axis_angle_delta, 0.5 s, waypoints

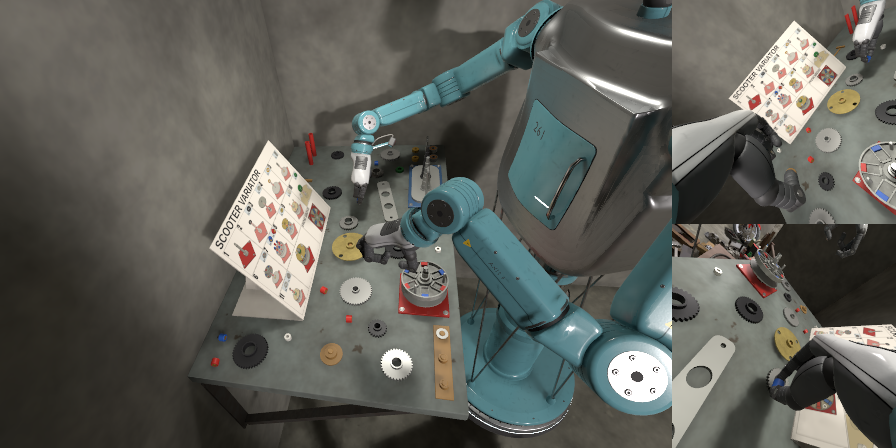R 467 -284 69, 13 -4 -99, 30 96 0, 1, tips 15 36 124, 15 61 125, 7 44 64. L 460 118 223, 0 0 -100, -87 50 0, 26, tips 16 -18 107, 16 -75 107, 6 -44 74. Base. Camera 538 545 757, 2 -73 -69, -99 9 -12

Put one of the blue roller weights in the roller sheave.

right position: -0.8 11.8 3.7; rotation: 0.02 0.02 -1.00 8.3; gripper: 0.0; thumb: 0.1 0.6 -0.2; index: 0.1 -0.7 -0.2; middle: 0.0 0.0 0.0
left position: 0.0 0.0 0.0; thumb: 0.0 0.1 0.0; index: 0.0 0.0 0.0; middle: 0.0 0.0 0.0
base: 0.0 0.0 0.0
